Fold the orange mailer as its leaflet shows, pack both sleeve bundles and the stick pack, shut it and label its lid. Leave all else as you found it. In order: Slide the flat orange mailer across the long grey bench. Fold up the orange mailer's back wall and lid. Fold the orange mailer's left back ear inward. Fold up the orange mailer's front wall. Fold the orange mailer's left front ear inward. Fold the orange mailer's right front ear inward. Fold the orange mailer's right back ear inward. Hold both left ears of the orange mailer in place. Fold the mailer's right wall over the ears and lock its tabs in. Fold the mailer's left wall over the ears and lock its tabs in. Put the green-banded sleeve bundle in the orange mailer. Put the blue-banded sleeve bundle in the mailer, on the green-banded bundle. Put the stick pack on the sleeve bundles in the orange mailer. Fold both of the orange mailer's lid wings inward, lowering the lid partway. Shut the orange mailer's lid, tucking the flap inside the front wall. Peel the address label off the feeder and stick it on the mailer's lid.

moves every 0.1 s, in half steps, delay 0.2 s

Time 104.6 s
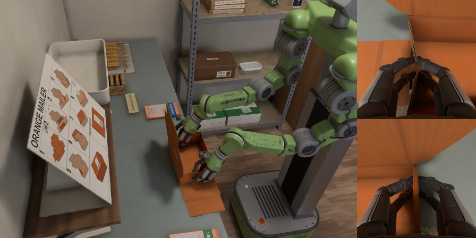C541 R506764518447584489479500598003t519490644i518508643m482509645r482490644e606714563 L529767466444582488478499597000t520504646i518490646m482493645r482507646e640725481

hold
R502516501498502506500t500516493i500478489m500476485r500520488
R502520501497502520500t499512495i500483493m500481489r500515492
R502518501494500528500t499509497i500487495m500484492r500511494
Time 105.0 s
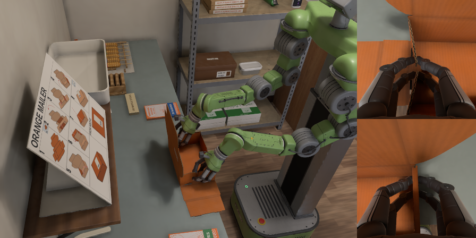C541 R506764519448585489479500598003t519490644i518508643m482509645r482490644e607714563 L529767466444582488478499597000t520504646i518490646m482493645r482507646e640725481

R499516502494500529500t500508498i500490497m500487494r500508497
R499512502494500529500t500507498i500492497m500490496r500506498
R498510499493500531500t500506498i500493498m500493498r500505499
R498510499494500529500i500494497m500494498r500504499
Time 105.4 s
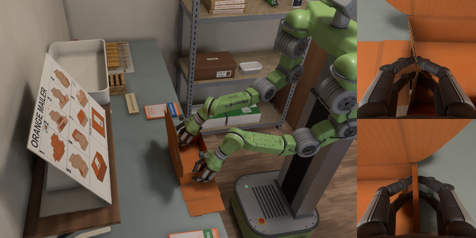C541 R506764519432572486479500598005t518488645i518509645m482509644r482489643e616720567 L529767466444582488478499597000t520504646i518490646m482493645r482507646e640725481

R498514499493500525500i500495497m500495498
R498522499495500517500t500506497i500495497m500495498r500503499
R498538499t500505498i500494497r500502500
R498550501
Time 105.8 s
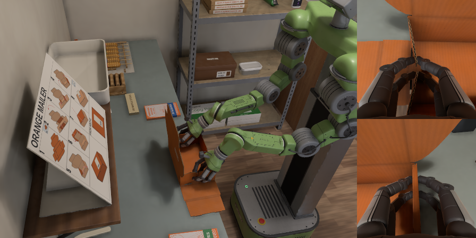C541 R506763518421559483479500598006t518488646i518510645m482510644r482488643e620724569 L530767466444582488478499597000t519504646i518490646m482493646r482506646e640725481

R497560503t500504498m500494498
R499560504
Ri500494498
hold
